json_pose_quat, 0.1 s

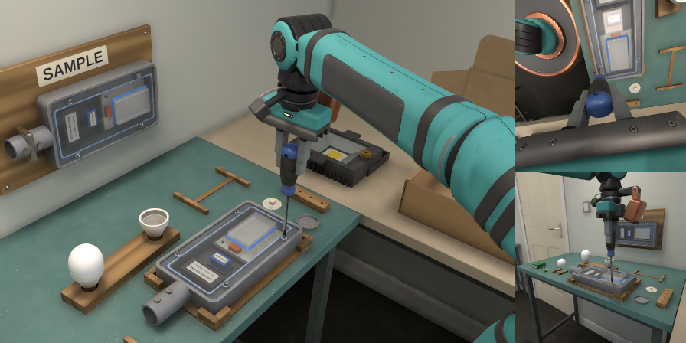R 424 -20 217, 0 0 -100, 91 41 0, 31. Camera -263 468 751, 71 -43 -55, -49 -87 5
{"arm": {"position": [0.424, -0.020, 0.217], "rotation": [0.000, -0.542, -0.840, 0.000], "gripper": 0.031}}

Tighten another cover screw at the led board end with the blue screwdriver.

{"arm": {"rotation": [0.001, -0.243, -0.970, 0.001], "gripper": 0.022}}
